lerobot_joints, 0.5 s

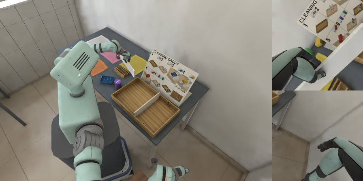R joints -41 94 33 126 81 -53 53, 365 -425 1003, 0 0 -100, 100 0 0, 81, tips 13 -10 103, 18 89 104, 3 90 105. L joints -11 71 18 121 80 -82 55, 387 456 985, 0 1 -100, -99 -15 0, 2, tips 13 -30 104, 19 -44 105, 3 -45 105. Torso joints 288. Base. Camera 133 -517 1858, 20 59 -78, 95 -32 0
{"right_j1.pos": -40.7, "right_j2.pos": 93.7, "right_j3.pos": 32.7, "right_j4.pos": 126.2, "right_j5.pos": 81.1, "right_j6.pos": -53.0, "right_j7.pos": 52.6, "right_grip.pos": 100, "right_thumb_x.pos": 12.6, "right_thumb_y.pos": -10.3, "right_thumb_z.pos": 103.3, "right_index_x.pos": 17.8, "right_index_y.pos": 89.0, "right_index_z.pos": 104.3, "right_middle_x.pos": 3.4, "right_middle_y.pos": 89.6, "right_middle_z.pos": 105.3, "left_j1.pos": -11.4, "left_j2.pos": 70.7, "left_j3.pos": 18.4, "left_j4.pos": 121.5, "left_j5.pos": 80.0, "left_j6.pos": -82.0, "left_j7.pos": 55.0, "left_grip.pos": 3, "left_thumb_x.pos": 13.0, "left_thumb_y.pos": -30.0, "left_thumb_z.pos": 103.8, "left_index_x.pos": 18.6, "left_index_y.pos": -44.3, "left_index_z.pos": 104.9, "left_middle_x.pos": 2.6, "left_middle_y.pos": -45.0, "left_middle_z.pos": 105.1, "t1.pos": 288.2, "forward.pos": 0.0, "left.pos": 0.0, "turn_left.pos": 0.0}

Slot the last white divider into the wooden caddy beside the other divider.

{"right_j1.pos": -40.7, "right_j2.pos": 93.8, "right_j3.pos": 32.4, "right_j4.pos": 126.1, "right_j5.pos": 81.0, "right_j6.pos": -52.8, "right_j7.pos": 52.6, "right_grip.pos": 100, "right_thumb_x.pos": 12.6, "right_thumb_y.pos": -10.3, "right_thumb_z.pos": 103.3, "right_index_x.pos": 17.8, "right_index_y.pos": 89.0, "right_index_z.pos": 104.3, "right_middle_x.pos": 3.4, "right_middle_y.pos": 89.6, "right_middle_z.pos": 105.3, "left_j1.pos": 5.6, "left_j2.pos": 70.7, "left_j3.pos": 1.1, "left_j4.pos": 126.6, "left_j5.pos": 82.6, "left_j6.pos": -82.1, "left_j7.pos": 50.4, "left_grip.pos": 0, "left_thumb_x.pos": 16.0, "left_thumb_y.pos": -56.6, "left_thumb_z.pos": 90.7, "left_index_x.pos": 15.8, "left_index_y.pos": -26.7, "left_index_z.pos": 95.7, "left_middle_x.pos": 3.9, "left_middle_y.pos": -35.1, "left_middle_z.pos": 100.0, "t1.pos": 288.6, "forward.pos": 0.0, "left.pos": -0.1, "turn_left.pos": 0.0}
